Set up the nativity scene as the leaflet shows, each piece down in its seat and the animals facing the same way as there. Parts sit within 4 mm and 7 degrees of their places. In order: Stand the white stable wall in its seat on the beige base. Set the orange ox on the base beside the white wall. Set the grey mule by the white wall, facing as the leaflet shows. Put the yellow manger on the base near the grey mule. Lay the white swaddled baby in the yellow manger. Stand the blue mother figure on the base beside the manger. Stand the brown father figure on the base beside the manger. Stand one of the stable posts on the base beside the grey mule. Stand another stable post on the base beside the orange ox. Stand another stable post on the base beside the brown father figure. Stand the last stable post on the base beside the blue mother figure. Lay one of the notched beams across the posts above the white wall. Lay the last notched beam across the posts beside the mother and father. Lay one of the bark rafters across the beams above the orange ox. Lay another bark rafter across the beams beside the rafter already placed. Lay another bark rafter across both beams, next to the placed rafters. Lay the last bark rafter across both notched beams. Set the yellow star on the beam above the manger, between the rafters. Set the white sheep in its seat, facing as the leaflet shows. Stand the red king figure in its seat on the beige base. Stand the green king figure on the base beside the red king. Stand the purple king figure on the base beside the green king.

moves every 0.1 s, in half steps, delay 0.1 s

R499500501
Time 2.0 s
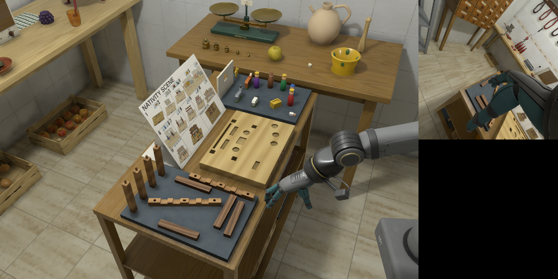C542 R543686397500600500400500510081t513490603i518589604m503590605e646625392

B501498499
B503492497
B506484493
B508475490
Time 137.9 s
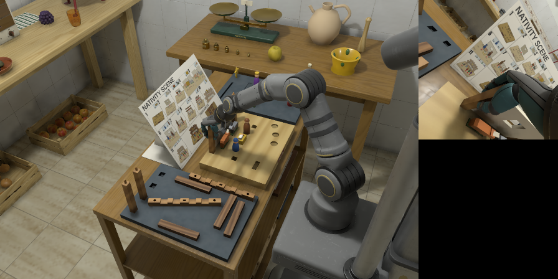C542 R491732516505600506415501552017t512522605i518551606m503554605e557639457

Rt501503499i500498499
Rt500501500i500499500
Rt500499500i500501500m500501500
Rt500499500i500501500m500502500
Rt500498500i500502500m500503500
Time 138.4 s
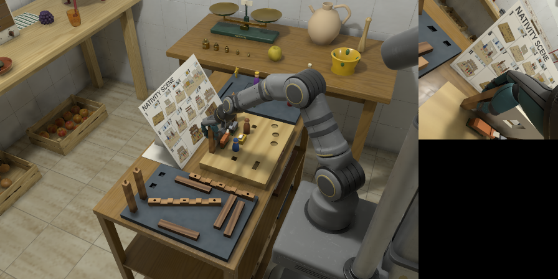C542 R491732516505600506415501552019t512521605i518552606m503554605e558639457

Rt500497500i500503500m500503500
Rt500495500i500507500m500506500
Rt500494499i500511499m500508500
Ri500509499m500506500
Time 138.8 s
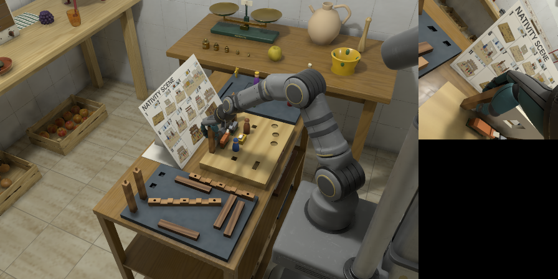C542 R491732516505600506415501552027t512518605i518557606m503559605e558639457

hold
Rt501499500i500501500
Rt501500500
hold
R500492500
R500484500
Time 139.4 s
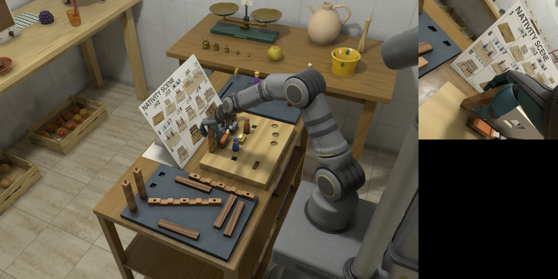C542 R491732516505600506415501552036t513514604i518563605m503564605e558639457

R500468500
R499454502
R499442502
R500438500
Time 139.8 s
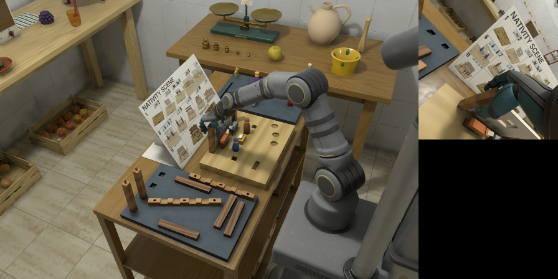C542 R491726516505600506415501552036t513515604i518563605m503564605e558638455

R500438500
R500438500
R496442498
R487446489
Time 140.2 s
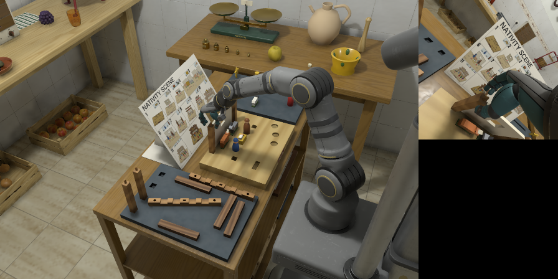C542 R491716516505600506415501552036t513515604i518563605m503564605e560635451

R459462465499498502500
R429476441496496503500
R404490418496494503500
R396496412496494503500
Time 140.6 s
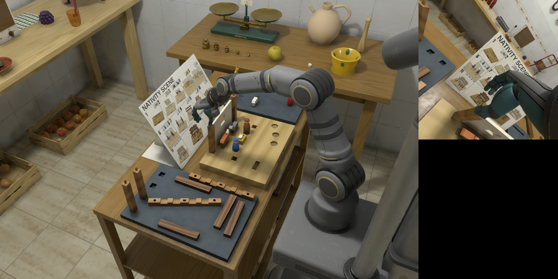C542 R484710510504600505414501551036t513515604i518563605m503564605e559633447

R394498411
R394498411496496503500
R394500411
R394500411496496503500
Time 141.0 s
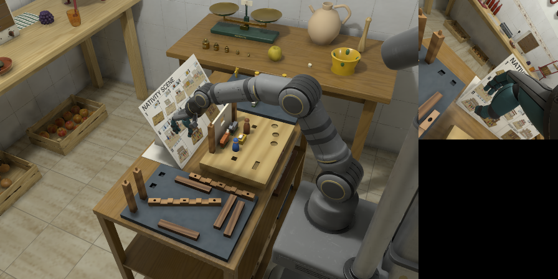C542 R466709494503600504413501549036t513515604i518563605m503564605e552635443

R395500409
R397502410496496503500
R397502410498494504500
R398502413498494504500
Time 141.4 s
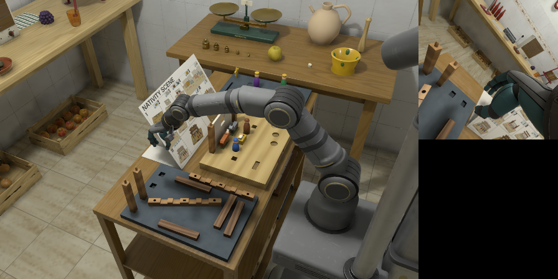C542 R448709479502600502412501547036t513515604i518563605m503564605e542640438

R404506418496494503500
R417510428496496503500
R445514453496496503500
R473514478
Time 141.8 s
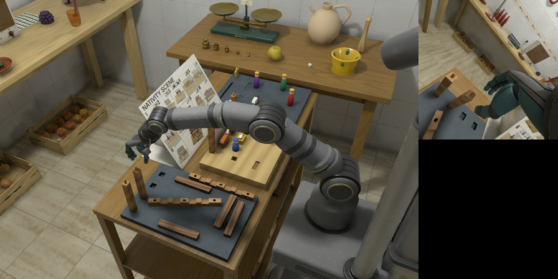C542 R432711465501600500410501544036t513515604i518563605m503564605e531649435

hold
hold
hold
hold
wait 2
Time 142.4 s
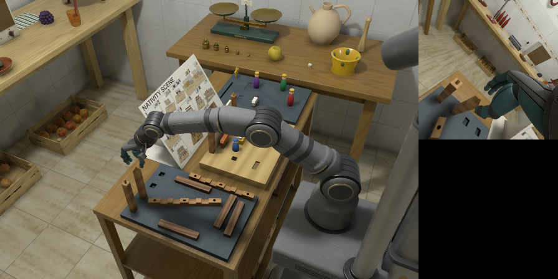C542 R430712463500600500410500543036t513515604i518563605m503564605e529652434

hold
R501498503
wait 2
R502508501
R502520501503502499500
R502538501
R500548500
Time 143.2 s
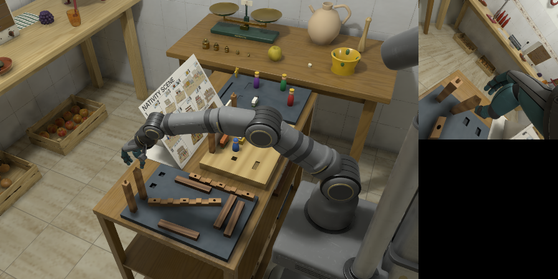C542 R430714464500600501410500544036t513515604i518563605m503564605e529652434

R500550500500502500500
R500542500
R502528501
R501516503
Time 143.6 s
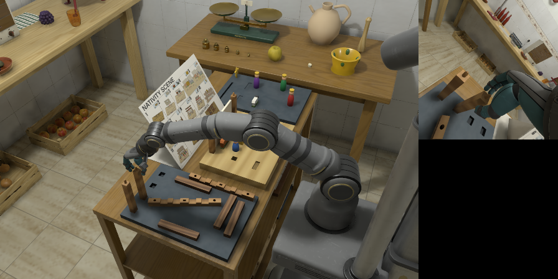C542 R430722464501600501411500545036t513515604i518563605m503564605e527655433

hold
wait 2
Rt500503500i500497500m500498500
Rt500505500i500495500m500496500
Rm500496500
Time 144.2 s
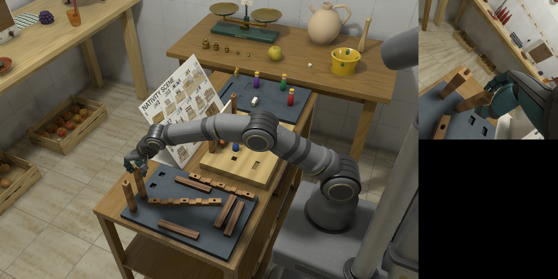C542 R430724464500600501411500545036t513515604i518563605m503563605e527655433

Rt500504500i500495500m500496500
Rt500504500i500495500m500496500
Ri500495500m500496500
Rt500503500i500495500m500496500
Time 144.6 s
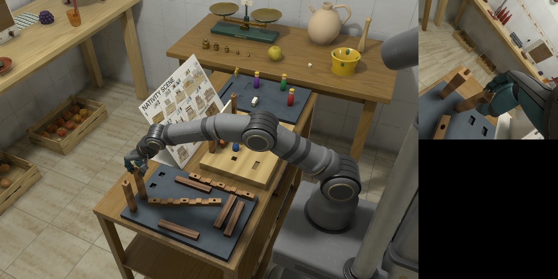C542 R430724464500600501411500545025t513520604i518557605m503558605e527655433

Rt500504500i500495500m500496500
Ri500495500m500496500
Rt500499500i499500500m500496500
Rm500495500
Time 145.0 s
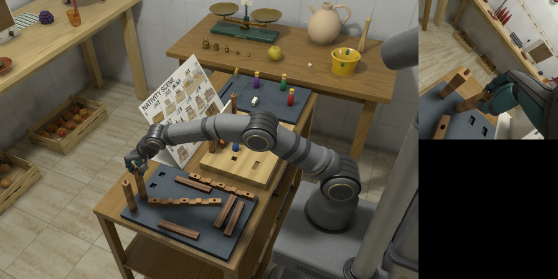C542 R430723464500600501411500545018t513522605i518552606m503554605e527655433

Rt500503499i500497499m500501500
Rt500505499i500496499m500501500
hold
R502498501
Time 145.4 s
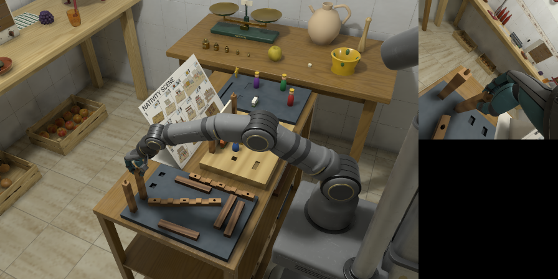C542 R430723464500600501411500545018t513522604i518551605m503553605e527655433

R502492501
R502480501
R500460500
R500438500
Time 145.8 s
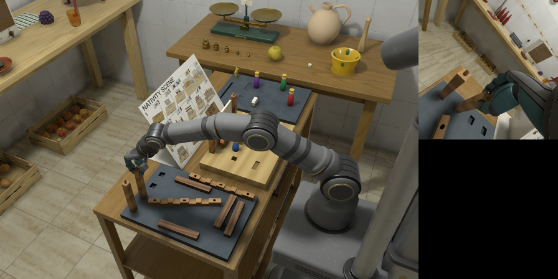C542 R430722464500600501411500545018t513522604i518552605m503553605e527655433

R501410503
R505384504
R509370509
R516366512
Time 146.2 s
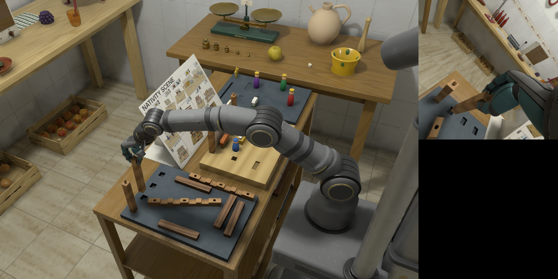C542 R430707464500600501411500545017t512522604i518552605m503553605e529652433

R531372524
R546380538
R563398553
R577414566
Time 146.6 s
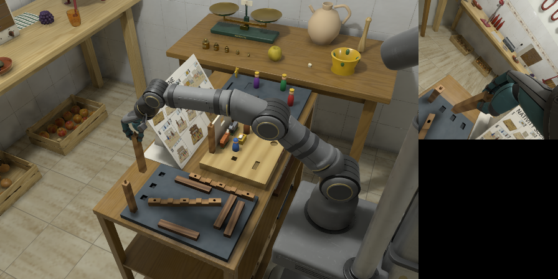C542 R435685468500600501411500545017t512522604i518552605m503553605e534647435

R588434574
R596446582
R599460584
R601470585
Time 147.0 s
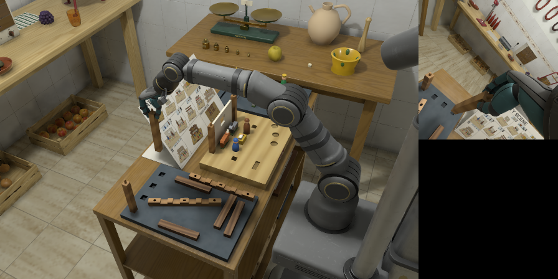C542 R450674481500600501411500545017t512522604i518552605m503553605e544639438

R603478586
R605482587t502503500
R604486588
R604490588
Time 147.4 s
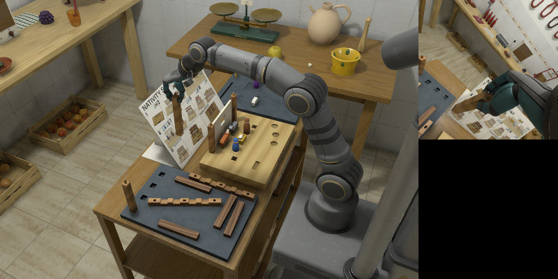C542 R468670495500600501411500545018t513522605i518552605m503553605e554633440

R604494588
R604496588
R602500587
R602502587
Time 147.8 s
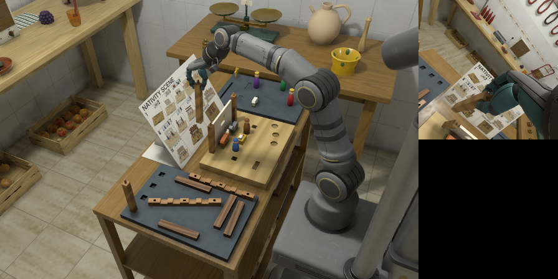C542 R485669510500600501411500545018t514522605i518552605m503553605e561631443

R602506587
R605508587498500499500
R603512586
R603518586
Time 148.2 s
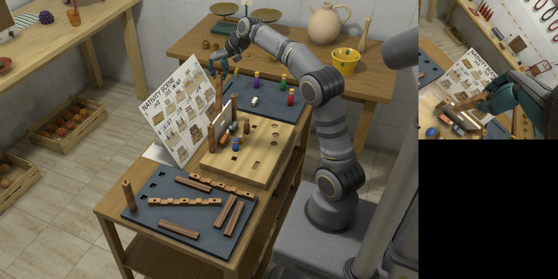C542 R503670525500600500411500545018t514522605i518552605m503553605e565632447

R600524587
R600532587
R596544582
R592558576
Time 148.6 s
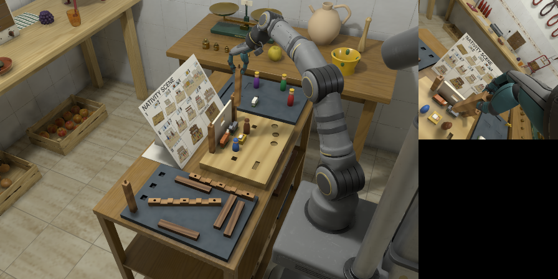C542 R520674539500600500410500545018t514522605i518552605m503553605e568635455

R581578566t500504499
R566594557
R547612541
R530622526
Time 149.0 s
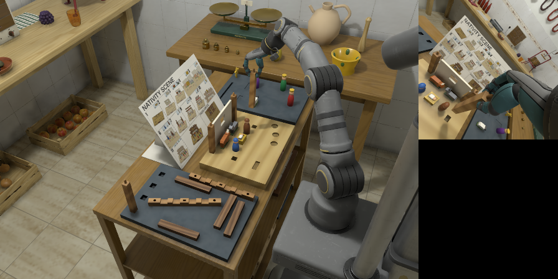C542 R534688551500600500411500545017t513522605i518552606m503553605e571640464

R515626514
R506618505
R502588501
R500552500
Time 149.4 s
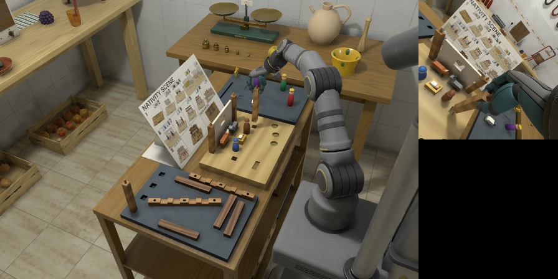C542 R537709553500600500411500545017t513522605i518552606m503553605e573644469

R498522499
hold
hold
hold
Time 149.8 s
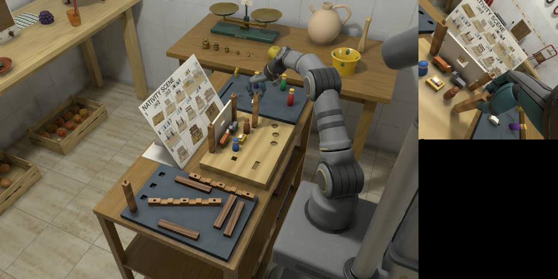C542 R537713553500600500411500545017t513522605i518552606m503553605e573645470

hold
hold
hold
hold
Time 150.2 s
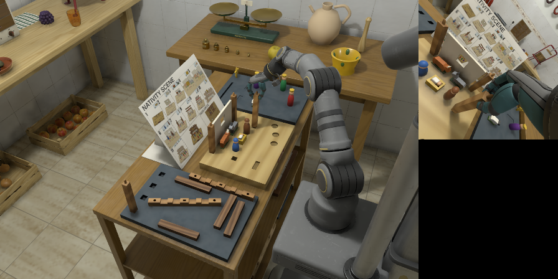C542 R537713553500600500411500545017t513522605i518552606m503553605e573645470

hold
R499500497
R497500496
hold
hold
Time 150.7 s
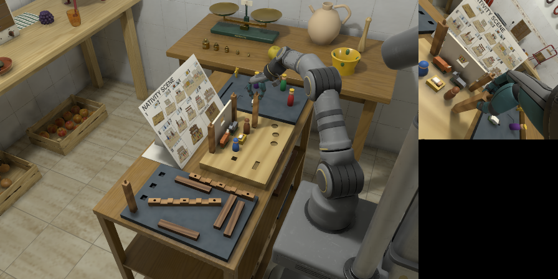C542 R537713553500600500411500545017t513522605i518552606m503553605e573645469

hold
R496502503
R495506502503498499500
R495506502504498497500
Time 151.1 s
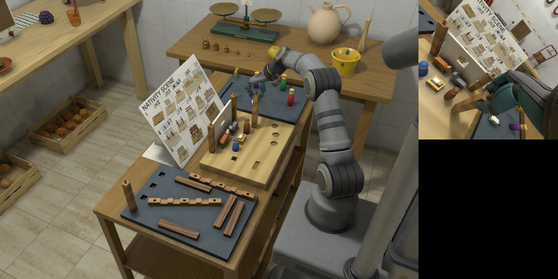C542 R536714553500600500411500545017t513522605i518552606m503553605e573645469

R496504500
R497500501
hold
hold
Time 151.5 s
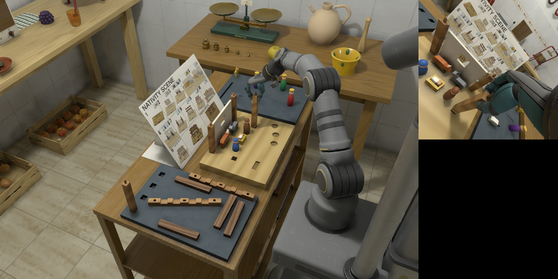C542 R536714553502600501410501544017t513522605i518552606m503553605e572645470

hold
hold
R502500501500502500500
hold
hold
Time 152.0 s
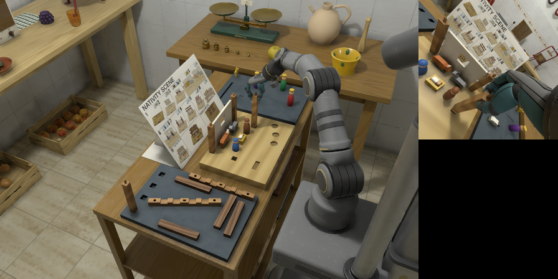C542 R536714553502600501410501544017t513522605i518552606m503553605e572645470

R500502500
R500508500
R500514500
R500522500
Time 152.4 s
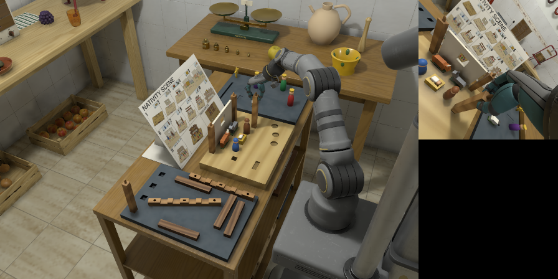C542 R536715553502600501411501545017t513522605i518552606m503553605e572645470

R500526500
R498528499
R498526499
hold
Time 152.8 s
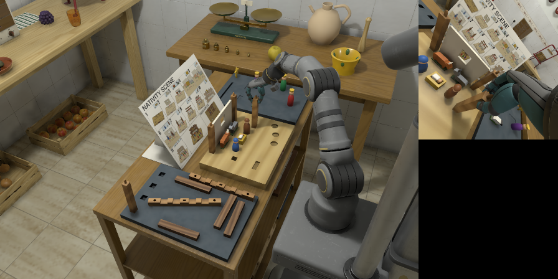C542 R536719553502600501411501545017t513522605i518552606m503553605e572646471

R500508500
hold
hold
hold
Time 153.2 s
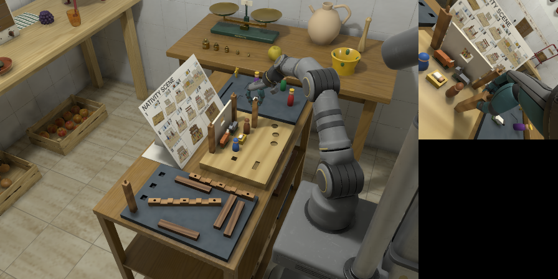C542 R536721553502600501411501545018t513522605i518552606m503553605e572647471

Rt500502500i500498500
Rt500500501i500499500
Rt500499500i500501500m500501500
Rt500498500i500502500m500502500
Rt500498499i500503500m500503500
Rt500497500i500503500m500504500
Rt500493500i500510500m500509500
Rt500495500
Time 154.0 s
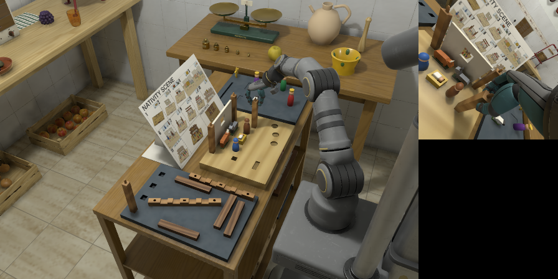C542 R536721553502600501411501545024t513519605i518555606m503557605e572647471

hold
hold
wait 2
R497496501
R497488501
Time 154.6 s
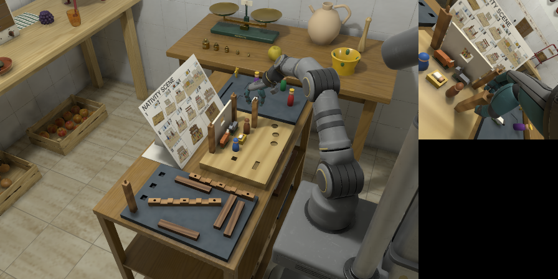C542 R536721553502600501411501545036t513515605i518564606m503564605e572647471

R498474499
R500458500
R497446496
R494440495
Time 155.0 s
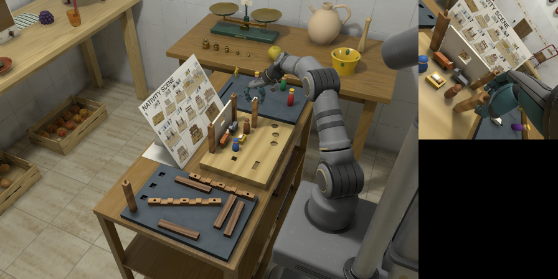C542 R536718553501600502411501545036t513515605i518564606m503564605e572646470

R474444476497500501500
R444458451495500502500
R417474424492500503500
R402486410491500505500
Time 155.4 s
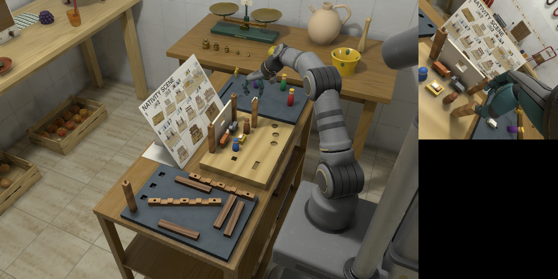C542 R532709550501600500411501545036t513515605i518564606m503564605e571642466

R397490405
R395494405494500504500
R395496405494498504500
R395498405492498503500
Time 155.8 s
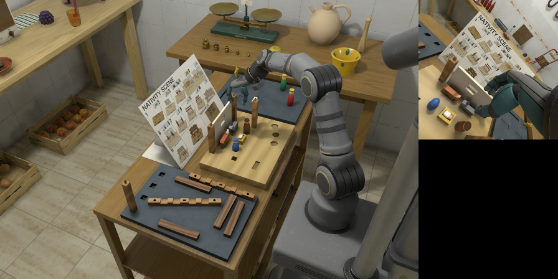C542 R515706534499600497411500545036t513515605i518564606m503564605e568636457

R396498407492498503500
R394498406494500504500
R396498407494500504500
R397498405494500504500
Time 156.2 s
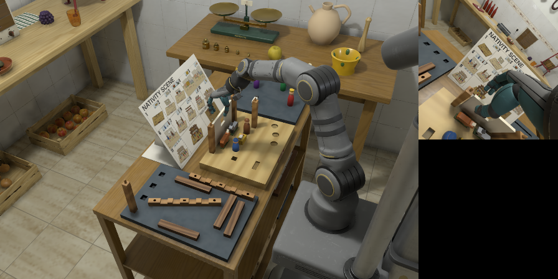C542 R497706518497600493410501544036t513515605i518564606m503564605e564634451

R397498405494500504500
R397498405
R397500405495500502500
R397500405495500502500
